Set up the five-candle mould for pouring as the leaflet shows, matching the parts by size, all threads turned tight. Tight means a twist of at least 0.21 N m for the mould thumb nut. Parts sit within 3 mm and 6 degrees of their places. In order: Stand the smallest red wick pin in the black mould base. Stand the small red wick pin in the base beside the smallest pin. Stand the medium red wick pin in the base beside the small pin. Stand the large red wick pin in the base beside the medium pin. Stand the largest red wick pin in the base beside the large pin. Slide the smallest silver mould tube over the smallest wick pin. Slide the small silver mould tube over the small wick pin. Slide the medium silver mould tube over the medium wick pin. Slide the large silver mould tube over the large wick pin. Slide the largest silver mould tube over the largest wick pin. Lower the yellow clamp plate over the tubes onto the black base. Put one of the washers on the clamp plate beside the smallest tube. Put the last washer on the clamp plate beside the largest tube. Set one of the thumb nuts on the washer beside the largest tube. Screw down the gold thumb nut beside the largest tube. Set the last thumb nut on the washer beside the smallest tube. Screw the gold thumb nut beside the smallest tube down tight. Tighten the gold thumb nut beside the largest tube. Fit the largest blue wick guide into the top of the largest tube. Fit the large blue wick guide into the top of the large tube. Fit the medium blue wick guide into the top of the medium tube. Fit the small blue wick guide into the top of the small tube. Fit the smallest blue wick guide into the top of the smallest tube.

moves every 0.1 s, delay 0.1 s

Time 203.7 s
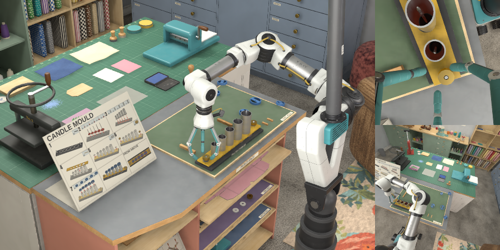C533 R518833715500600500501500400051t500470699i533514700m474515699e581745776

hold
Ri496500500
Ri495499500
hold
R499500499i495499499
Ri495499499
Ri494499499
Ri494498499
Ri493498499
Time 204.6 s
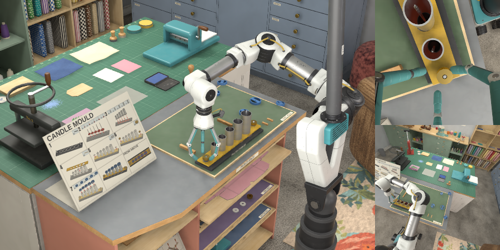C533 R519833714500600500501500400049t500470699i528516700m474515699e581745776

hold
Ri492498499
hold
Ri492497498
R497500497i491497498
R493500494
R487499494
R483499496i489498498
R482499502
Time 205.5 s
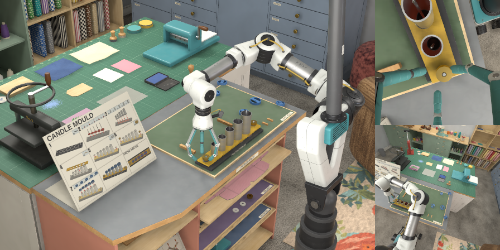C533 R517833713500600500501500400051t500470699i530516700m474515699e580745774

R485500508i488493498
R490500512i491491498
R495500514i496492499
R502499513i502495500
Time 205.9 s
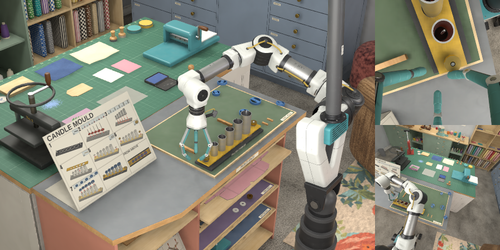C533 R511833715500600500501500400043t500470699i517515698m474515699e578747773

R507499512i505497501
R512499507i507503501
R515499502i509504502
R516499496i509506502
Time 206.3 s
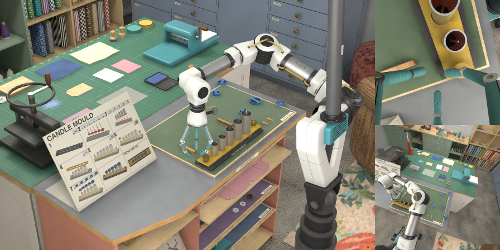C533 R513833720500600500501500400042t500470699i519510698m474515699e581746776

R516499490i511507502e503494500
R512499485i511509502
R506500482i510511502
R500502481i506510501
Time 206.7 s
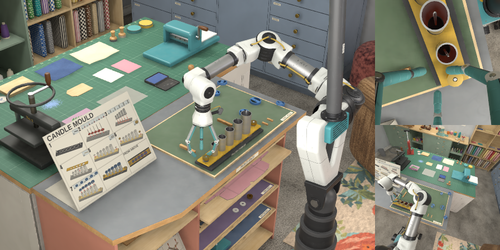C533 R518833719500600500501500400047t500470699i527511699m474515699e583744777

R492501485i501507501
R488499490i496499500
R486498495i494495499
R485499501
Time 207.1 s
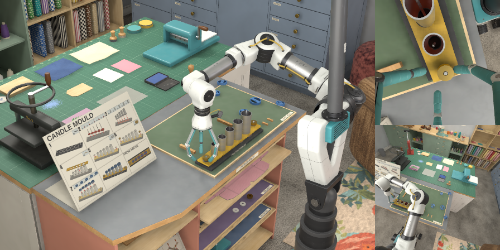C533 R516833714500600500501500400053t500470699i532521700m474515699e580744774

R485499507i492494499
R488499512i490492498
R494499515i489489498
R501499516i491487498
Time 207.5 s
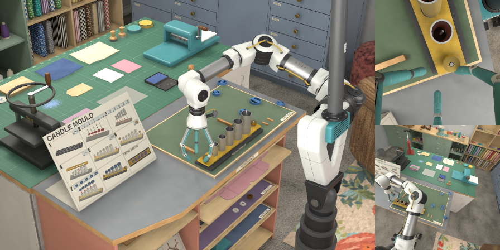C533 R512833714500600499501499400053t500470699i530524700m474515699e578746772

R507500515i495488498
R513500511
R517499504i506495501
R517499496i508501502
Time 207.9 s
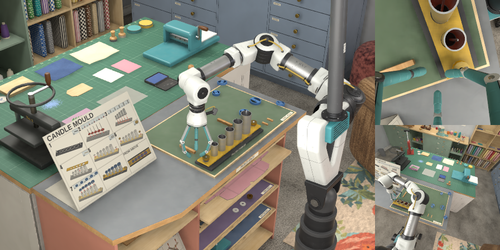C533 R513833720500600500501500400042t500470699i518511697m474515699e581746776

R516499490i512504503
R511499486i508507502
R505500483i508510502
R499499483i505510501
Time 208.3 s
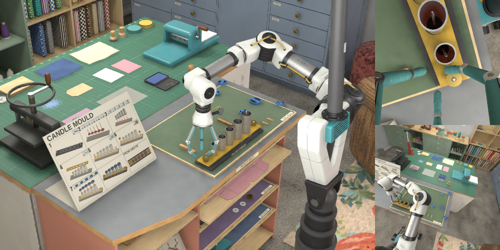C533 R518833718500600500501500400045t500470699i525508699m474515699e583744777

R493499485i500508500
R488499490i497505500
R485500496i496502500
R484500501i495499500
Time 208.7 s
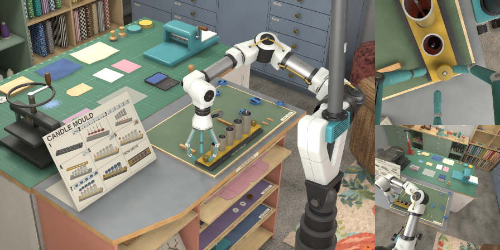C533 R517833713500600500501500400053t500470699i532520700m474515699e580745774

R486499507i495496500
R490499511i494493499
R495499514i496492499
R501499515i496491499
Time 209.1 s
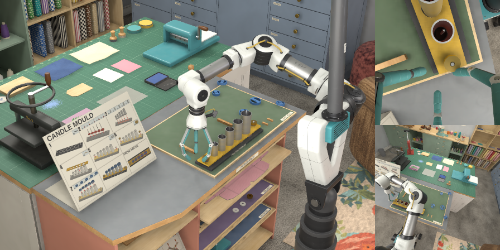C533 R511833715500600499501499400052t500470699i527523700m474515699e578746772

R507499514i497490499
R513499511i501485499
R518499506i507486500
R519499498i511494501
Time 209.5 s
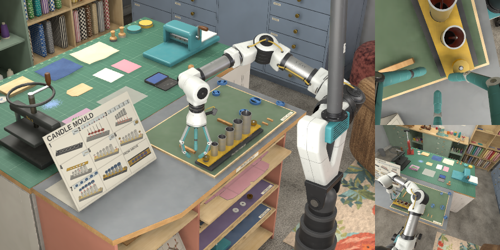C533 R512833719500600500500500400043t500470699i515516698m474515699e581746776

R517500491i512499502
R513500486i513504502
R506499484i508505502
R502499485i504504501
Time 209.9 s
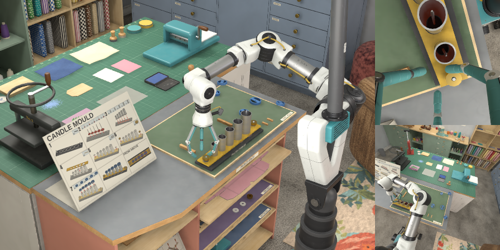C533 R518833718500600500501500400047t500470699i528508699m474515699e583745777

Ri501504501
Ri499503500
Ri497504500
Ri495503499
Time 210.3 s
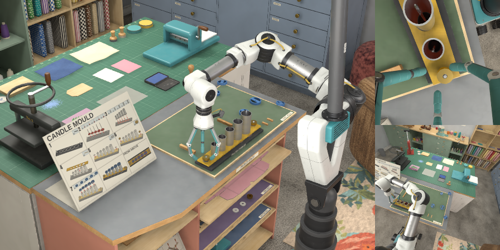C533 R518833714500600500501500400051t500470699i533513700m474515699e581744776

Ri494503499
hold
Ri495500499
R497499497i495499499e496505499
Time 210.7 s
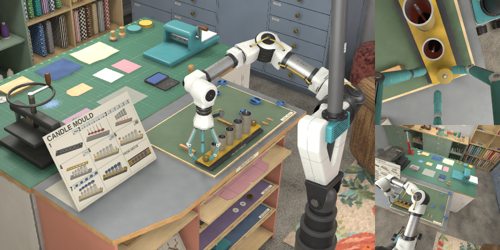C533 R518833714500600500501500400050t500470699i529518700m474515699e581744776

R493499494i495498499e494507496
R488500494i494497499
R484499496
R484499501i490496499
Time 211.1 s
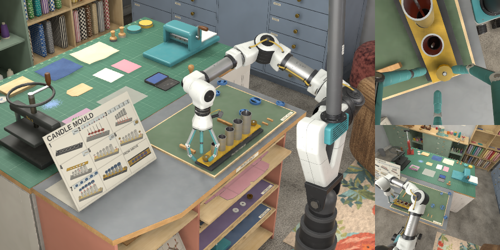C533 R517833713500600499501499400052t500470699i531518700m474515699e580746774

R485500507i489494499
R489500513i489492498
R494500515i493490498
R501500515
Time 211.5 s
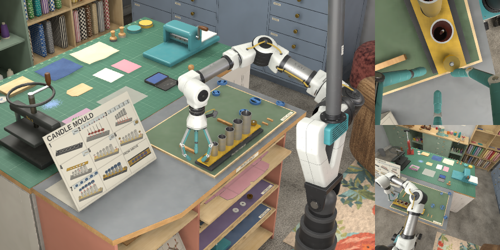C533 R511833715500600499501499400048t500470699i523520700m474515699e578747773

R507500513i502493500
R513499509i506494501
R516499503i506498501
R517499497i509500502
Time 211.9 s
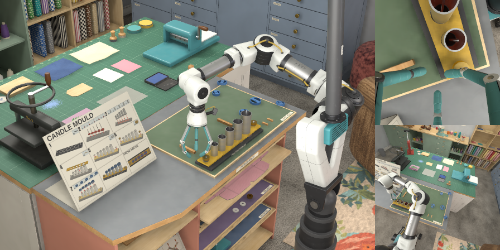C533 R513833719500600499501499400041t500470699i517511698m474515699e581747776

R516500491i511503502
R512500486i512507502
R506500483i510509502
R500500482i508509502
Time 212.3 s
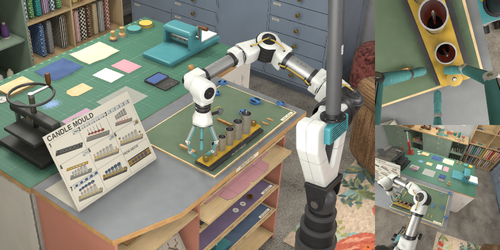C533 R518833718500600500501500400045t500470699i525507698m474515699e582746778

R493499485i502507501
R488499490i498505500
R485500496i496503500
R485500501i494500499
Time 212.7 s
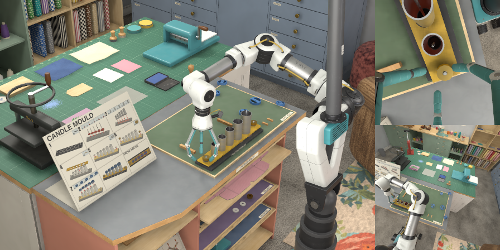C533 R516833713500600500501500400053t500470699i534518701m474515699e580746774

R486500507i494497499
R489499512i492494499
R493499515i491491498
R500499515i491489498
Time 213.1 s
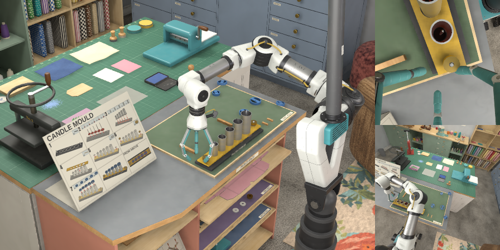C533 R512834715500600499501499400055t500470699i531525701m474515699e578748773

R507500514i494489498
R513499511i495487499
R517499507i502487500
R519499499i509492501
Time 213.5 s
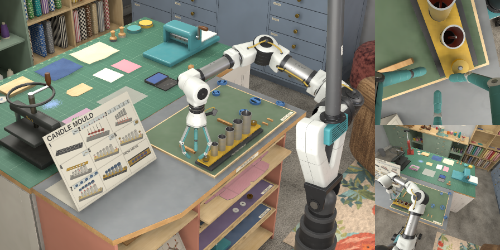C533 R512834719500600499500499400043t500470699i513519697m474515699e580748776

R517500492i514494502
R514499487i518499503
R508499483i517506504
R501500483i512505502
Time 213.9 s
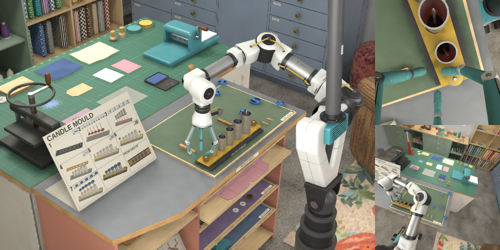C533 R518834718500600500501500400044t500470699i523504698m474515699e582746778

R493500485i507504501
R488500490i498506500
R486499495i495502500
R485499501i489504499
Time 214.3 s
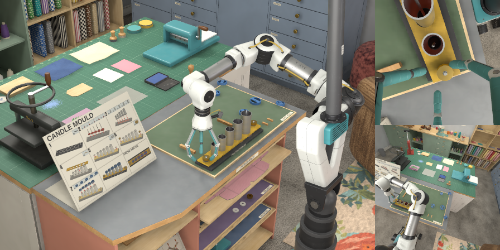C533 R517834713500600500501500400054t500470699i538511700m474515699e579746774

R485499507i487500499
R488499512i483498498
R492500516i483492498
R500500516i487489497
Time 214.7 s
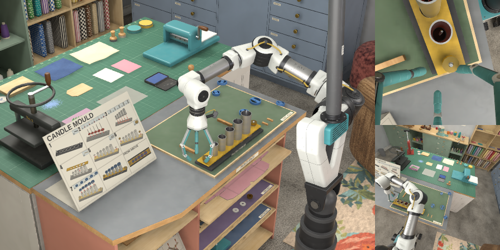C533 R512834714500600499501499400054t500470699i531525701m474515699e578748773

R507499515i493491498
R513499510
R516499503i504495501
R516500497i508496502
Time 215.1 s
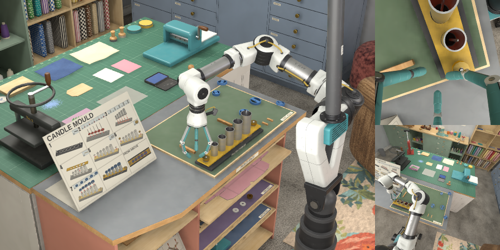C533 R513834719500600499501499400041t500470699i515514697m474515699e580748777

R516500491i513498503
R513499487i516504503
R507499483i515510503
R502500484i513511503
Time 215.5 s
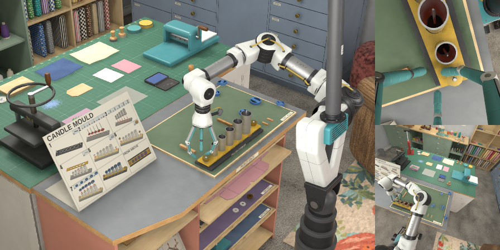C533 R518834718500600500501500400042t500470699i520504697m474515699e582746778

Ri509509502
Ri503507501
R500499498i496503500
Ri493500499
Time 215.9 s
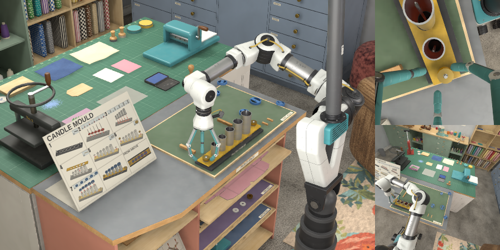C533 R518834714500600500501500400053t500470699i534515700m474515699e581746776

Ri493499499
Ri494498499
R500498499t500503500i498500499m502499500
R500492499t500505500m504498500
R500486499t500504500m504498500
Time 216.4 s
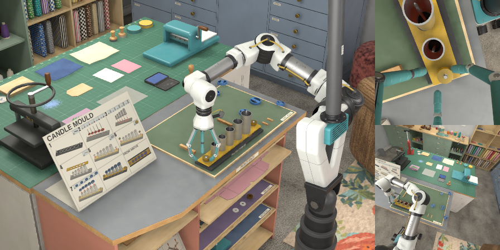C533 R518834715500600500501500400049t500472699i531517700m475515699e581746776

R500481498t500502499i493497499m503498499
R500482498500499500500t500508497i484492496m511493496
R501487498500493500500t500518494i474485492m522487492
R502493498501486500500t500497502i502501502m497502502
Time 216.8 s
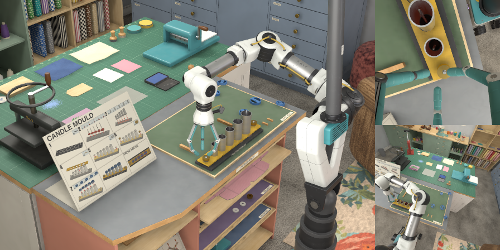C533 R518828714500600499502499400026t500480697i519511697m485509696e582744776

R503498497501481500500t500490504i508505505
R504500496500479500500i511506504
R504500496500479500500m496502501
R504499497500479500500
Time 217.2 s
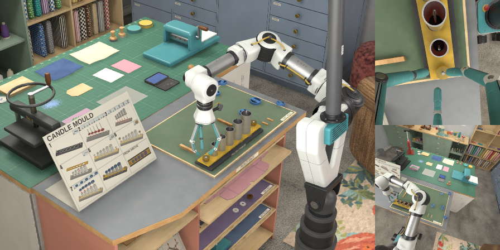C533 R519827714500600500524500403037t500475700i522512700m479513699e582744776

R503499497500479500500
R503499497500479500500
R503500497500479500500
R504499497500479500500
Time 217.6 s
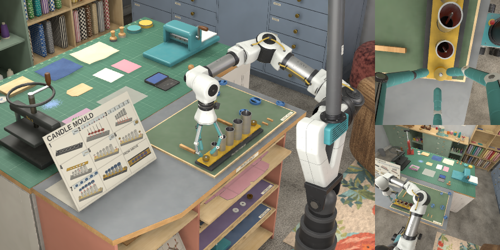C533 R520827713500600500547500412038t500475700i522513699m478513700e582746777

R504499497500479500500
R503499497501481500500e501501501
R502500497501487500500
hold
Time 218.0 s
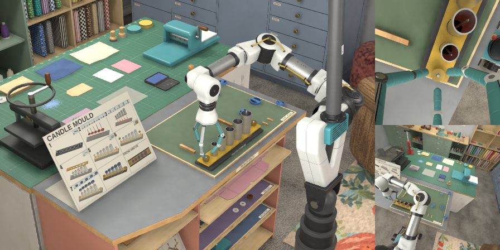C533 R521827713500600500567500426038t500475700i522513699m478513700e582747778

R501500498500498500500
hold
R500499499
hold
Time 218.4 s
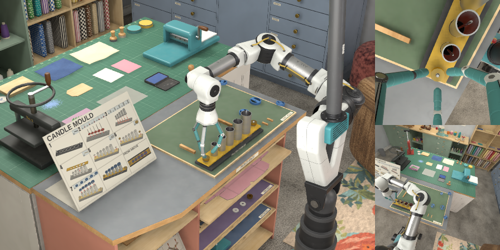C533 R522828713500600500570500428038t500475700i522513699m478513700e582747778

hold
R500503499
R500507499
R500512498
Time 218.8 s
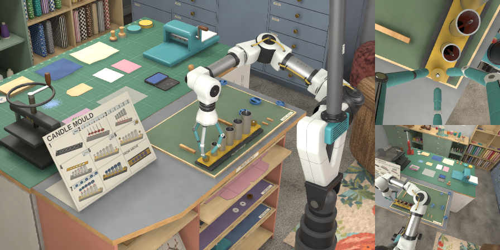C533 R521828713500600500570500428038t500475700i522513699m478513700e582747778

R500514498
R501515498
R501513499
R500509499
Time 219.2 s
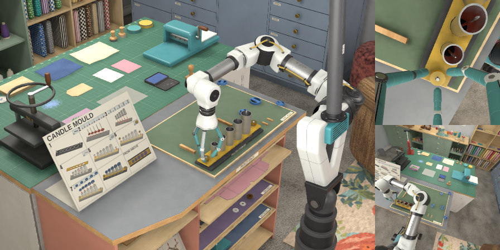C533 R522833713500600500570500428038t500475700i522513699m478513700e581749778

hold
hold
hold
Rt500503500i498499500m502498500
R500499499500499500500t500506500i496498500m504497500
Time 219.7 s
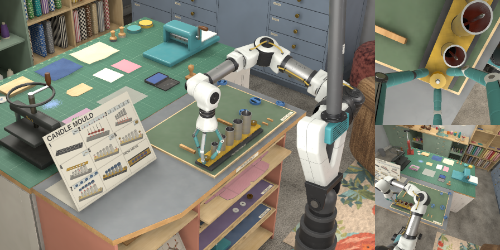C533 R521835713500600500570500428038t500475700i522513699m478513700e581750778

Ri496498500m504498500
R500499499500500500500t500506500i496498500m505498500
Rt500506500i496498500m504498500
R500499498500501500500t500501500i499500500m501500500
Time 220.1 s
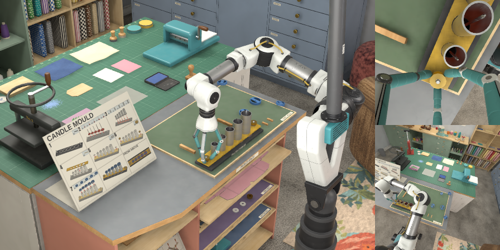C533 R521835713500600500570500429027t500482700i518510700m483510700e581751778

R501499498500506500500t500509496i488493495m512493495
R501499498500513500500t500519492i476486490m524486489
R500499498500518500500t500527489i467482485m533481484
R500499499500520500500m531480485
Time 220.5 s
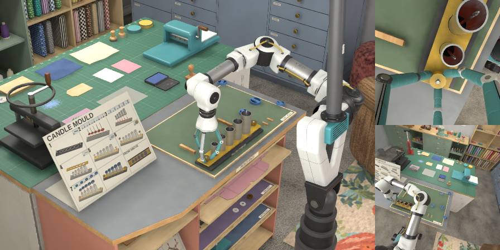C533 R521835713500600500563500422023t500484699i517508699m485510699e581750778

R501499498500520500500t500525490i468485486
R501498498501519500500m530479485
R500498498501519500500i467486486
R500498498500519500500
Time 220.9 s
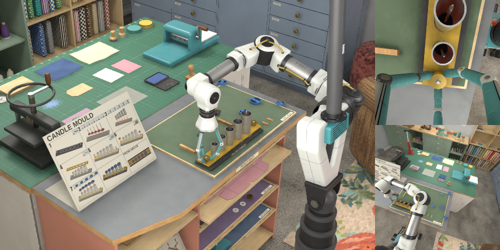C533 R521835713500600500543500410022t500484698i516508699m485510699e581749778

R500498498500520500500
R500498498500520500500
R500498498500520500500
R500498498500519500500
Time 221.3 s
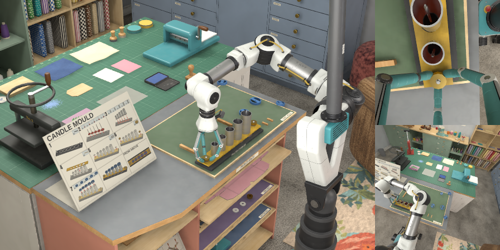C533 R522835713500600500521500402022t500484698i516508699m485510699e581748777

R500498498500519500500
R500498498500518500500t500524491i467486486m530478485
R500498498500513500500
R500498498500507500500
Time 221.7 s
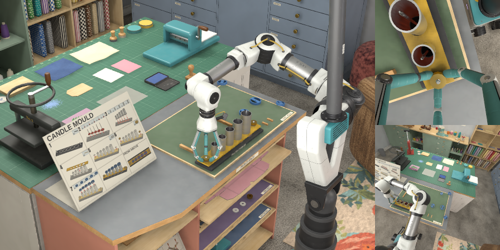C533 R522835713500600500498500400022t500484698i516508699m484509699e581747777

hold
hold
R499498498
Rt500519493i475490490m524484489
Rt500506498i491496497m508495497
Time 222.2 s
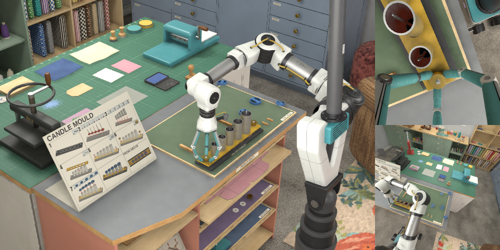C533 R522835713500600500494500400023t500483699i516509699m483509699e581746777

Rt500499500i501500500m499500500
Rt500499500i501501500m499501500
R499499498500496500500t500499500i501501500m499501500
R500499499500477500500t500499500i501501500m498501500
R500499499500455500500t500496500i503502500m496502500
R500499499500439500500t500494500i503502500e499510504
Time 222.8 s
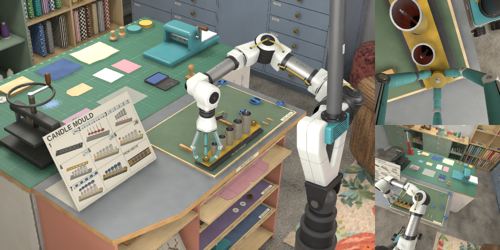C533 R521835713500600499509499400030t500480699i519510699m481511699e581747777

R500500499501437500500
R500500499501454501500i501501500m499501500
hold
R501499499500492500500
